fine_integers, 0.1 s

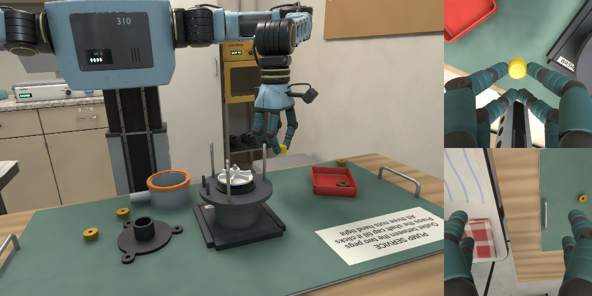R 471 -233 243, 0 0 -100, 0 100 0, 112, tips 19 -66 131, 19 66 131, -19 66 131, -19 -66 131. L 395 354 118, 1 0 -100, 60 -80 0, 17, tips 19 16 131, 19 -18 131, -19 -6 130, -19 6 131. Base. Camera 966 146 322, -93 15 -33, 17 98 -4
47078,-23340,24271,2,-31389,35,11170,1857,-6586,13115,1857,6570,13121,-1857,6570,13121,-1857,-6570,13121,39480,35434,11786,29811,9883,94,1746,1872,1602,13073,1857,-1765,13067,-1857,-632,13047,-1857,588,13055,0,0,0

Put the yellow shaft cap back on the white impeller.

47050,-23332,24286,2,-31396,29,11170,1857,-6583,13116,1857,6567,13122,-1857,6567,13122,-1857,-6567,13122,42041,31963,16777,29815,9886,63,272,1872,1217,12879,1857,-1036,12844,-1857,-31,12738,-1857,-16,12745,-25,3,3
